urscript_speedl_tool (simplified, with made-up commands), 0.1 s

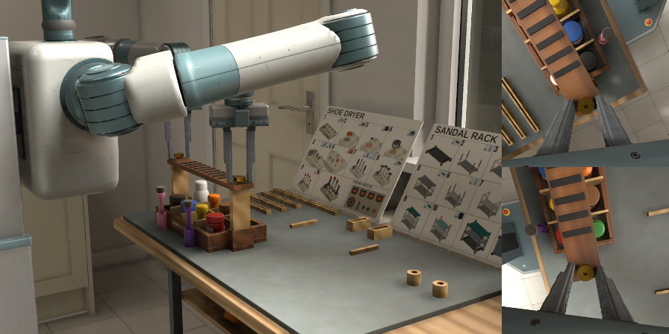R -31 354 1504, 0 100 0, 98 0 19, 36. L -199 353 1785, 0 100 0, -98 0 -19, 36. Base. Camera 541, 0 22 98, 100 1 0

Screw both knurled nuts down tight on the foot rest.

right: speedl(in_tool([0.000, 0.000, 0.000, 0.00, 0.00, 0.00]), a=5)
right: rq_move(184)
left: speedl(in_tool([0.000, 0.000, 0.000, 0.00, 0.00, 0.00]), a=5)
left: rq_move(184)
set_base([0.000, 0.000, 0.00])
